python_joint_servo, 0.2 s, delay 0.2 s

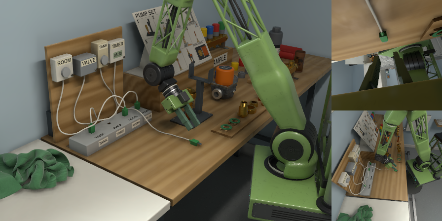R joints 10 27 139 15 61 3, 404 -4 68, -65 34 -68, -44 -90 -2, 34. Torso joints 542. Base. Camera 211 1316 756, 20 -88 -42, -97 -24 3
arm.servo_j([0.168, 0.469, 2.429, 0.259, 1.063, 0.051])
arm.gripper.move(0.034)
torso.move(0.542)
base.move(0.000, 0.000, 0.000)

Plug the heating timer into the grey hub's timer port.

arm.servo_j([0.165, 0.550, 2.428, 0.260, 1.097, 0.052])
